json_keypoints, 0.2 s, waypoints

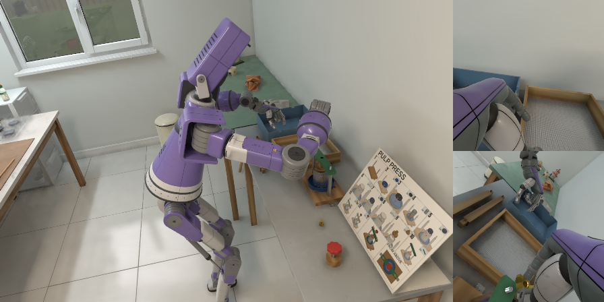R 528 -11 214, 20 0 -98, -1 100 0, 6, tips 15 31 124, 16 59 126, 6 44 64, -10 42 57. L 454 284 142, 22 -60 -77, -94 -34 0, 27, tips 15 -18 124, 15 -76 126, 6 -43 74, -10 -40 66. Base. Camera 33 -1211 998, 7 84 -54, 98 -16 -12
{"right": {"points": [503.6, -11.6, 331.7, 528.0, -24.1, 214.2, 527.8, 1.6, 214.2], "thumb": [15.4, 31.2, 124.2], "index": [15.6, 59.5, 125.7], "middle": [6.2, 44.2, 64.1], "ring": [-9.8, 42.1, 57.4]}, "left": {"points": [428.1, 356.2, 234.4, 432.3, 276.2, 142.1, 476.0, 292.1, 142.0], "thumb": [15.1, -18.1, 124.1], "index": [15.3, -76.0, 125.5], "middle": [6.5, -43.2, 74.2], "ring": [-9.9, -40.4, 65.7]}, "base": [0.0, 0.0, 0.000]}

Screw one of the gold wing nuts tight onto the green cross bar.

{"right": {"points": [503.5, -11.7, 331.5, 527.7, -21.3, 214.0, 527.5, -1.3, 214.0], "thumb": [15.9, 39.0, 122.3], "index": [16.6, 52.5, 123.7], "middle": [6.1, 44.1, 64.6], "ring": [-9.8, 41.4, 58.2]}, "left": {"points": [428.1, 356.3, 234.3, 432.2, 276.3, 142.0, 476.0, 292.2, 141.9], "thumb": [15.1, -17.9, 124.1], "index": [15.3, -75.8, 124.8], "middle": [6.5, -43.2, 74.3], "ring": [-10.0, -40.8, 65.3]}, "base": [0.0, 0.2, 0.000]}
